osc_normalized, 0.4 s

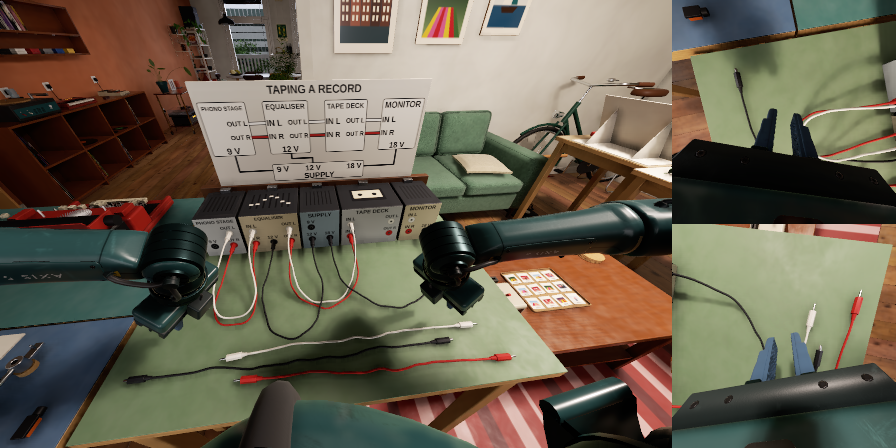R 332 -303 70, 14 -40 -91, -95 -30 -1, 21. L 390 207 92, 21 37 -90, 86 -51 -1, 21. Base. Camera 113 -19 480, 77 -17 -62, -22 -98 0

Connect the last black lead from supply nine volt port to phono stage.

[-0.239, 0.111, -0.053, -0.009, 0.009, -0.404, 0.62, -0.228, 0.389, -0.133, 0.003, -0.012, 0.447, 0.62, 0.000, 0.000, 0.000]
